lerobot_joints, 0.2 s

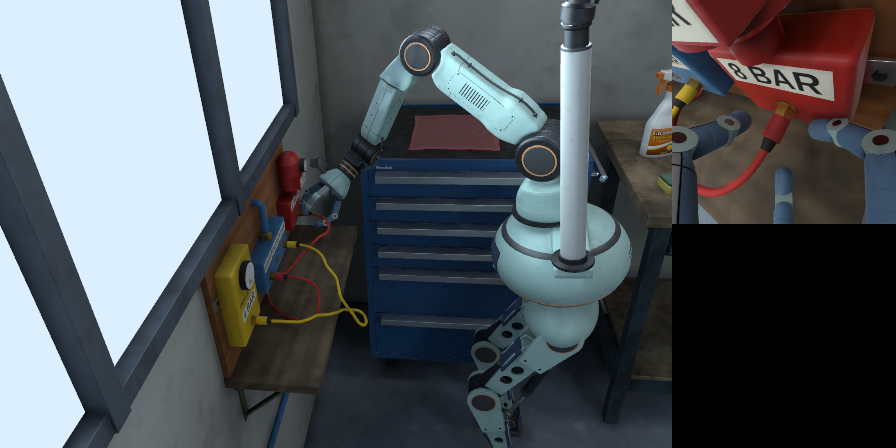R joints 16 43 106 99 50 -7, 589 20 910, 57 61 -55, 14 -73 -66, 61, tips 0 -41 147, 26 18 144, -36 21 147. Torso joints 286. Camera 76 1335 1753, 27 -80 -53, -96 -27 -7
{"j1.pos": 15.6, "j2.pos": 42.7, "j3.pos": 105.5, "j4.pos": 99.4, "j5.pos": 50.2, "j6.pos": -6.8, "grip.pos": 43, "thumb_x.pos": 0.0, "thumb_y.pos": -41.3, "thumb_z.pos": 146.6, "index_x.pos": 26.1, "index_y.pos": 18.4, "index_z.pos": 144.3, "middle_x.pos": -36.1, "middle_y.pos": 20.5, "middle_z.pos": 146.5, "t1.pos": 285.8}

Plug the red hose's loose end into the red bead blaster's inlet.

{"j1.pos": 15.8, "j2.pos": 43.5, "j3.pos": 103.3, "j4.pos": 97.5, "j5.pos": 50.3, "j6.pos": -4.9, "grip.pos": 60, "thumb_x.pos": 0.0, "thumb_y.pos": -41.6, "thumb_z.pos": 146.6, "index_x.pos": 62.6, "index_y.pos": 31.4, "index_z.pos": 143.9, "middle_x.pos": -36.0, "middle_y.pos": 20.0, "middle_z.pos": 146.7, "t1.pos": 286.0}
